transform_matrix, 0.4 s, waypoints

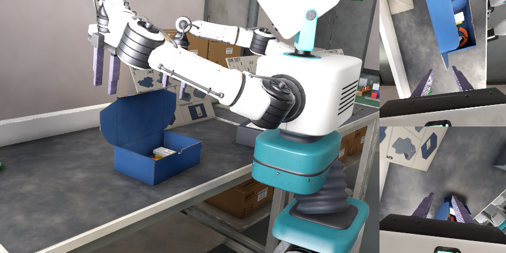R 592 -147 997, 1 14 -99, -97 -23 -4, 60. L 566 237 1087, 17 -8 -98, -97 14 -18, 60. Base. Camera -281 1076 1350, 52 -80 -30, -83 -56 7
right matrix: 0.231 -0.973 0.007 0.592 -0.964 -0.228 0.137 -0.147 -0.132 -0.039 -0.991 0.997; gripper: 0.060
left matrix: -0.155 -0.974 0.167 0.566 -0.986 0.143 -0.084 0.237 0.058 -0.178 -0.982 1.087; gripper: 0.060
base: 0.000 0.000 0.000

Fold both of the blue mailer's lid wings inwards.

right matrix: 0.231 -0.973 0.006 0.592 -0.964 -0.228 0.137 -0.147 -0.132 -0.037 -0.991 0.997
left matrix: -0.265 -0.964 0.030 0.603 -0.957 0.259 -0.132 0.290 0.119 -0.063 -0.991 1.033
